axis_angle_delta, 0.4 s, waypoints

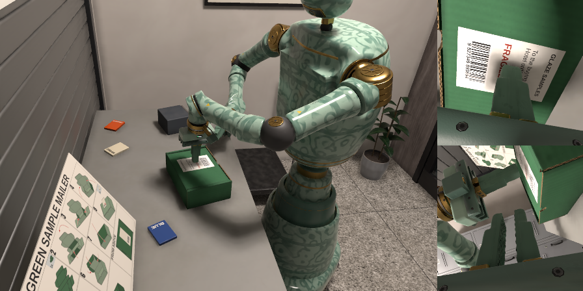R 392 -100 123, 68 73 -9, -15 1 -99, 12. L 503 -13 98, 3 -6 -100, 100 3 3, 0. Base. Camera 826 941 790, -33 -78 -53, -93 37 5

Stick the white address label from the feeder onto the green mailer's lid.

right position: 0.0 0.0 0.0; rotation: 0.99 -0.10 0.04 0.1; gripper: 4.7
left position: -0.1 0.0 -0.1; gripper: 3.7
base: 0.0 0.0 0.0
